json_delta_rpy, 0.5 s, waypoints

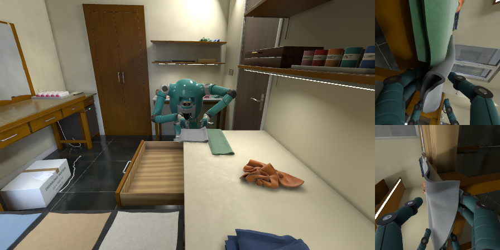R 601 -14 797, 95 24 -21, -22 0 -98, 54, tips 0 -38 146, 12 33 147, -12 34 147. L 601 114 804, 92 -33 -21, 22 -2 98, 39, tips 0 29 146, 12 -28 147, -12 -28 147. Base. Camera 1925 -55 1347, -93 4 -36, 3 100 1

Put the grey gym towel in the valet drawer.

{"right": {"position": {"x": -4.7, "y": 0.1, "z": 2.5}, "grip": 0.29, "thumb": {"thumb_x": 0.0, "thumb_y": 10.4, "thumb_z": 0.0}, "index": {"index_x": 0.0, "index_y": -9.2, "index_z": 0.0}, "middle": {"middle_x": 0.0, "middle_y": -10.3, "middle_z": 0.1}}, "left": {"position": {"x": -3.0, "y": -0.8, "z": 1.2}, "grip": 0.19, "thumb": {"thumb_x": 0.0, "thumb_y": -9.5, "thumb_z": 0.0}, "index": {"index_x": 0.0, "index_y": 3.0, "index_z": -0.7}, "middle": {"middle_x": 0.0, "middle_y": 9.3, "middle_z": 0.0}}, "base": {"forward": 0.0, "left": 0.1, "turn_left": 0.0}}
